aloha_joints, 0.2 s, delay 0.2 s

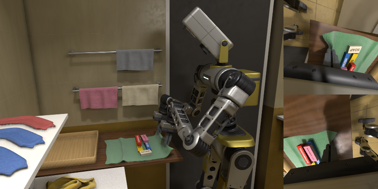R joints 3 24 -25 128 19 -105 -63, 342 -170 52, 24 4 -97, -96 -15 -24, 3. L joints 37 12 -75 114 27 -109 0, 317 -2 54, 25 3 -97, 96 15 25, 3. Torso joints 487. Base. Camera 455 1019 571, -1 -97 -23, -100 2 -3
[0.654, 0.217, -1.301, 1.992, 0.465, -1.895, 0.002, 0.03, 0.049, 0.424, -0.435, 2.239, 0.337, -1.838, -1.093, 0.03, 0.487, 0.000, 0.000, 0.000]

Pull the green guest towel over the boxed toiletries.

[0.773, 0.223, -1.240, 1.923, 0.481, -1.881, -0.089, 0.01, 0.231, 0.361, -0.432, 2.130, 0.336, -1.830, -1.132, 0.01, 0.487, 0.000, 0.000, 0.000]
